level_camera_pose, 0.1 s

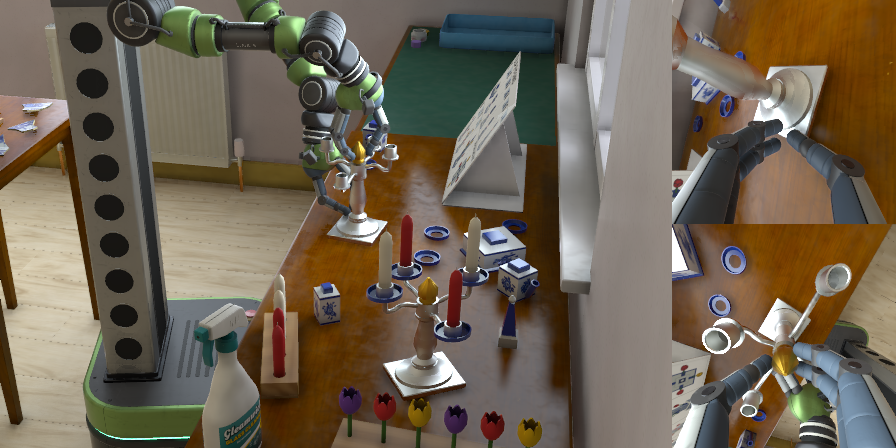R 41 674 1580, 0 100 1, -96 0 -28, 22, tips 0 -20 145, 12 18 146, -12 18 146. L 24 822 1634, 49 70 -52, -78 62 9, 4, tips 0 12 146, 12 -10 146, -12 -10 146. Base. Camera 1578, 0 47 88, 100 0 0
R510669645500600501404500472022t500500500i500500500m500500500 L506705659549570448422562509004t500500500i500500500m500500500 B500500500

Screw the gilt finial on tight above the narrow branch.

R510669645499600500432500427027t500498500i500503500m500504500 L506707659549571449421561510026t500521505m500500501
